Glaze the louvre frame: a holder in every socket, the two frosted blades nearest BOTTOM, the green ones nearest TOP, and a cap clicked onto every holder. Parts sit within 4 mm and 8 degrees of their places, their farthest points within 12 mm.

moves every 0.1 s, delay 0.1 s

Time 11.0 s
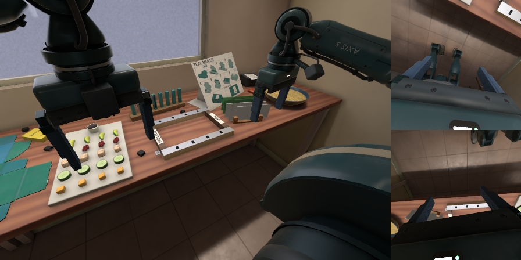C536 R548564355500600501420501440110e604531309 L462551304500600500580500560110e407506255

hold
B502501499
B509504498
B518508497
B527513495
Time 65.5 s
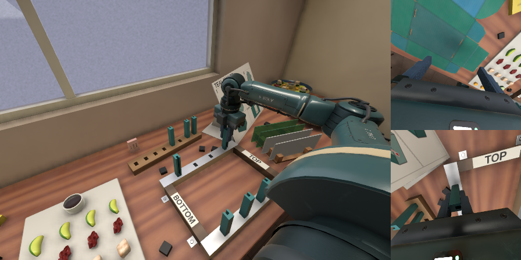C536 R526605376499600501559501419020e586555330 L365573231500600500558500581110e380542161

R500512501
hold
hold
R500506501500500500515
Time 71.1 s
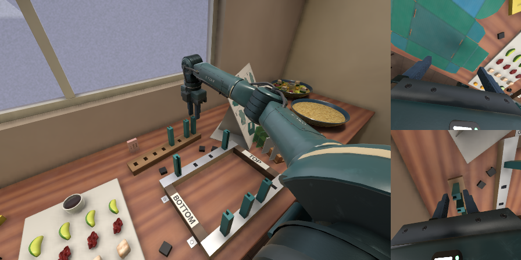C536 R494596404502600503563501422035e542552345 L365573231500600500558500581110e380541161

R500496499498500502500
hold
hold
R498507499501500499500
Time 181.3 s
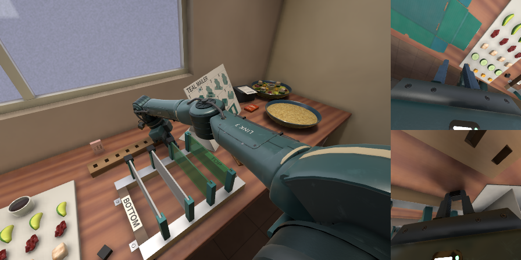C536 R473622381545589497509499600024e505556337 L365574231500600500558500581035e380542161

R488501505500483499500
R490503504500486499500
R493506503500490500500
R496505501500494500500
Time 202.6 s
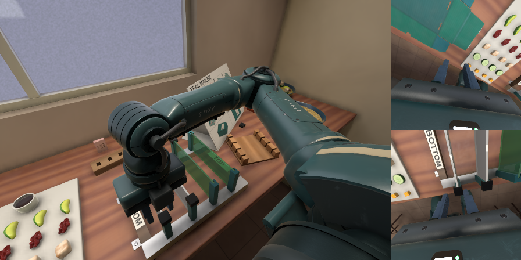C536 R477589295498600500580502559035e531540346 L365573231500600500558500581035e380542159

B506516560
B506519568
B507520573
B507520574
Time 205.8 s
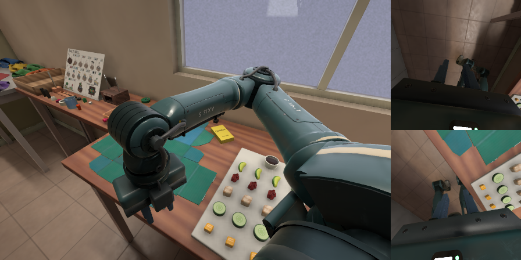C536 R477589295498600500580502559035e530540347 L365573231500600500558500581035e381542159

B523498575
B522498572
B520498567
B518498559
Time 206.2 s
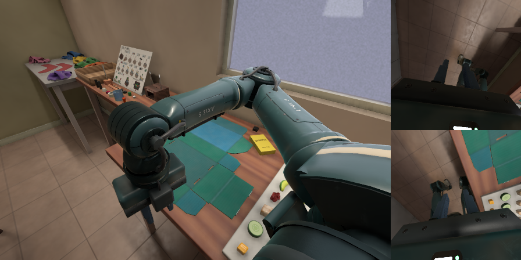C536 R477589295498600500580502559035e530540347 L365573231500600500558500581035e381542159

B514499548
B510499534
B506499519
hold
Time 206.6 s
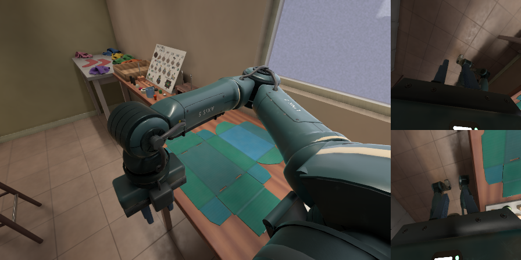C536 R477589295498600500580502559035e534540345 L365573231500600500558500581035e380542161

hold
hold
hold
hold
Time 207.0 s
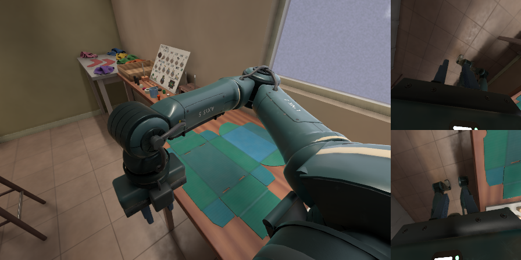C536 R477589295498600500580502559035e534540346 L365573231500600500558500581035e380542162

R507501505500497500500
R515502512500494499500
R526503521500491499500
R535504528501487499500
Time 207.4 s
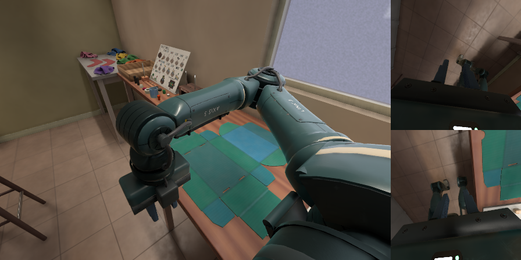C536 R481589298499600500577501564035e543541346 L365573231500600500558500581035e380542162

R541505531501485499500
R543505533501484498500
R543505534501483498500
R543506534501483498500
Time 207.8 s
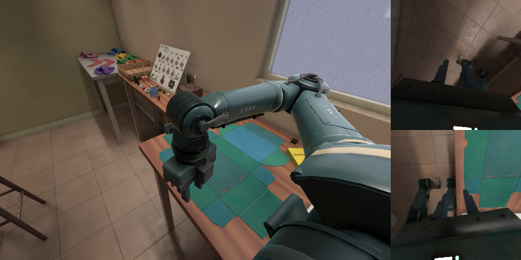C536 R496591310500600502563499577035e564543342 L365573231500600500558500581035e380542162

R543506534501483498500
R544506535500483498500
R543505535500483498500
R543505535501483498500
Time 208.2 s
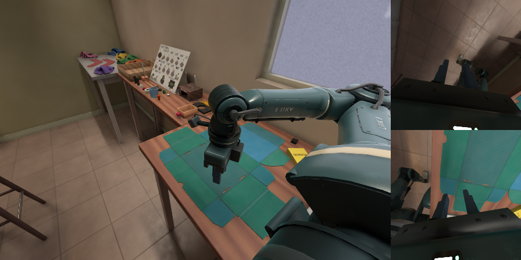C536 R517594327503600503540496592035e593544324 L365573231500600500558500581035e380542162

R543505535501483499500
R543506534501483498500
R543506534501483498500
R543506535501483498500e516500477
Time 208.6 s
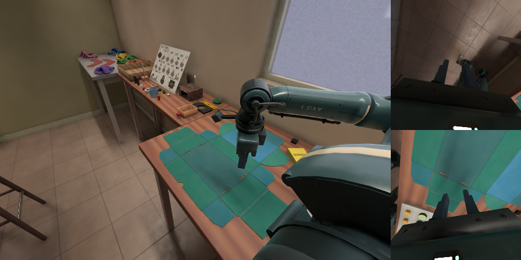C536 R533596340504600505519494598035e603543313 L365573231500600500558500581035e380542162

R543505535501483498500e511502482
R543505535500483497500
R543506535500483497500
R543506535501483498500
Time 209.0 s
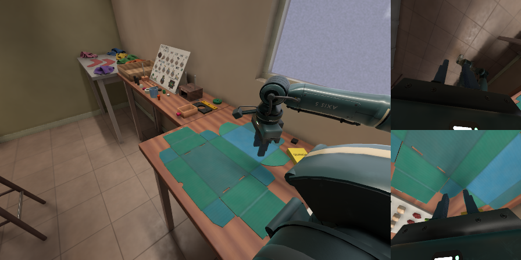C536 R552598355507600507495494600035e608543304 L365573231500600500558500581035e380542162

R543505534501483498500
R544505534501483497500
R544506534500483497500
R544506534500483497500e497503508
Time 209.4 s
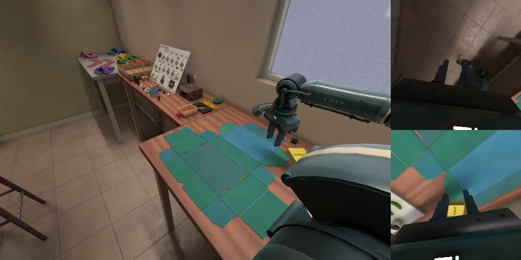C536 R571600370508599509471494595035e609542302 L365573231500600500558500581035e380542162

R544505533500484497500e496504508
R545505532501484496500e494502510
R546505530500483496500e493502512
R546507527500483497500
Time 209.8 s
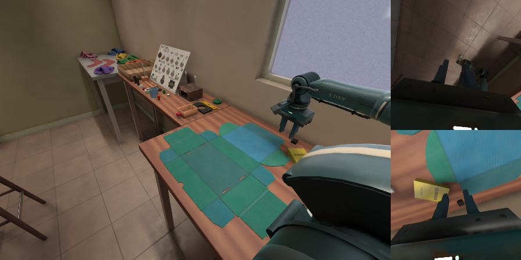C536 R590603384511599510449497586035e607543306 L365573231500600500558500581035e380542162

R541511523500486497500
R533516518500489497500
R519517511500493498500
R507515505
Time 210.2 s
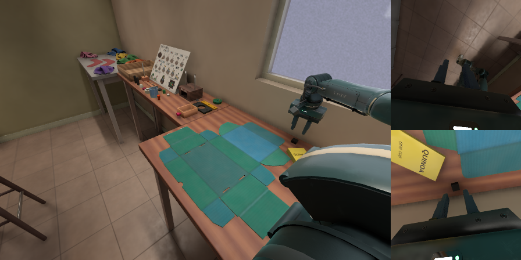C536 R609608394513598511431501573035e603544313 L365573231500600500558500581035e380542162

R500510502501499500500
R499506501
hold
hold
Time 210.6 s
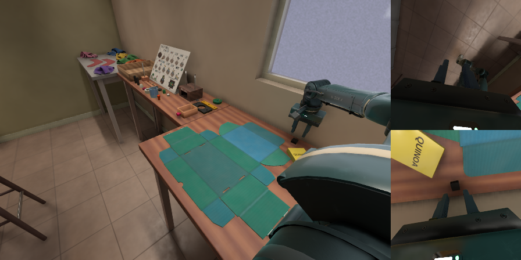C536 R610612395513598512430500572035e602544313 L365573231500600500558500581035e380542162

hold
R499506500500501500500
R499512500
R499519500500501500500
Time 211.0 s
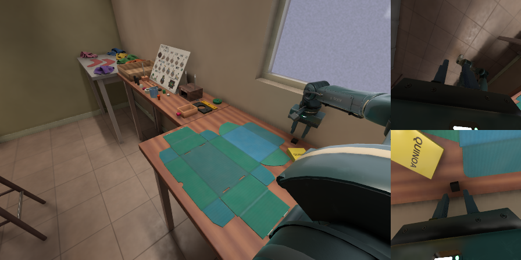C536 R609614395513598512431500572035e602544314 L365573231500600500558500581035e380542162

R500522500
R500519500
R500514500
R500507500
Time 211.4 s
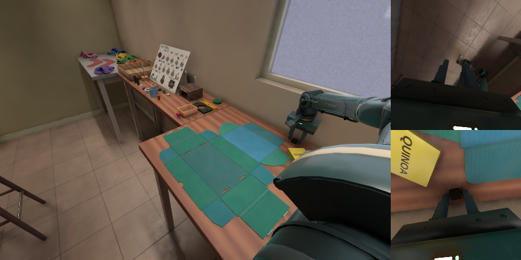C536 R609622394513598512431500573035e601545315 L365573231500600500558500581035e380542162

R500503500
hold
R500500500500501499465
hold
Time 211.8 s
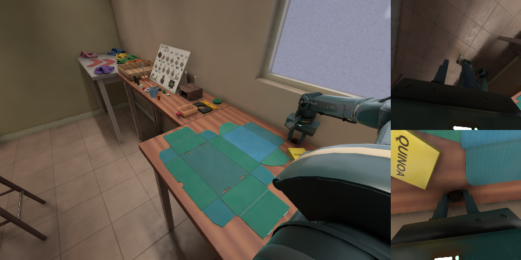C536 R609624394513598512431500573035e600545316 L365573231500600500558500581035e380542162

R500500500500500500500
hold
R500500500
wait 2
R500490500
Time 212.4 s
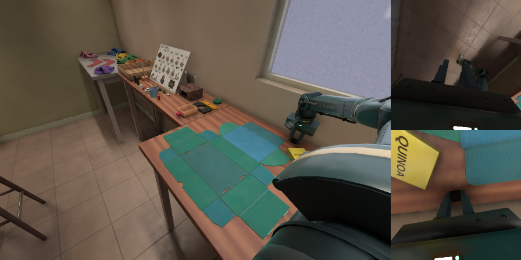C536 R609624394514598512432500573023e600545316 L365573231500600500558500581035e380542162

R498479500
R491467498500499500500
R482460497500498500500
R468462495499497501500
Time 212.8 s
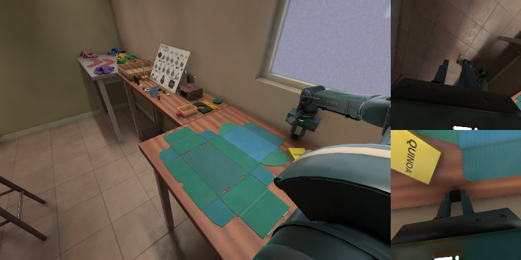C536 R608615394514598512431500573023e602544314 L365573231500600500558500581035e380542162

R456469494499497501500
R449478493499496500500
R447483492499496500500
R445488492499496500500
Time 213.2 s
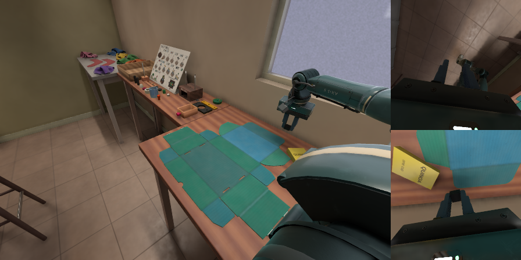C536 R591601392513598513428500569023e603543312 L365573231500600500558500581035e380542162

R444491492500496500500
R444493492500495500500
R444494492499495501500
R444495492499496501500
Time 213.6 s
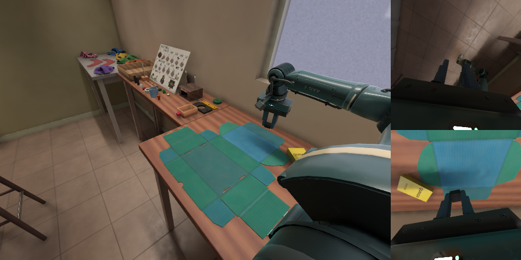C536 R567597388512598514424501565023e600544316 L365573231500600500558500581035e380542162

R444495492500496500500e481501522
R444495492500496500500e478499522 Le501498499
R444495492500495500500e475500524
R444495492500495500500e472501524
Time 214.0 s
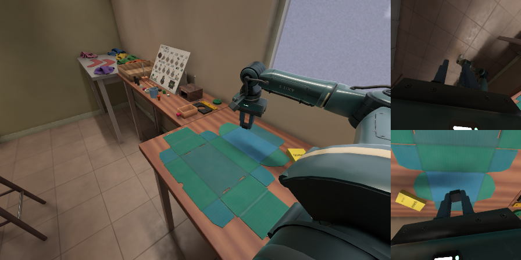C536 R543596385511598514420500560023e592545325 L365573231500600500558500581035e380542162

R444495492500496500500e470499524
R444494493500496501500
R444494493500496500500
R444495492500495500500
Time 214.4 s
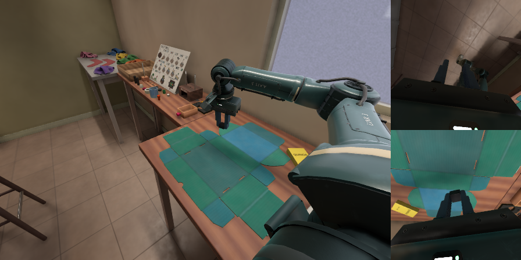C536 R516592381510598515416500554023e575544337 L365573231500600500558500581035e380542162

R444495492500495500500
R444494492500496501500
R444494492500496501500
R444495492500495500500
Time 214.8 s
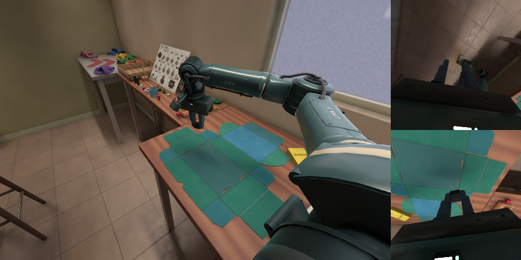C536 R492590377508599515413500548023e556544344 L365573231500600500558500581035e380542162

R445495493501495500500
R448495493501496500500
R454495494500497500500
R467496496500497501500
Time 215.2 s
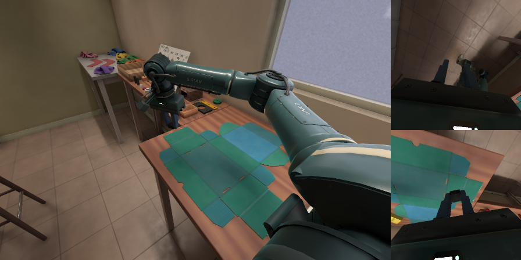C536 R469588374508598516410501543023e535543346 L365573231500600500558500581035e380542162

R479498497
R489499498
R494499499
hold
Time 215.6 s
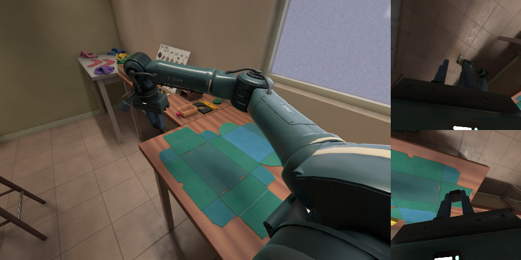C536 R461587373507599516409500541023e530542345 L365573231500600500558500581035e380542162

hold
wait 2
B499500500
B494500498
R500500500 B483500494
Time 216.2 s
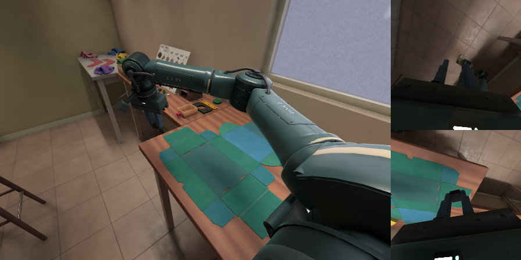C536 R461587373507599516409500541023e530542345 L365573231500600500558500581035e380542162

B470499489
B458499486
B449499483
B442499480
